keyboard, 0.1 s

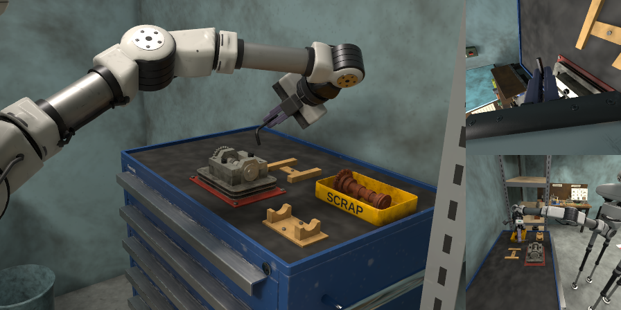R 83 263 1010, -57 61 56, 58 77 -25, 5. Base. Camera 1357, 0 32 95, 100 1 0

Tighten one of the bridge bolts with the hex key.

> a1 f2 s1 e1 j4 x5
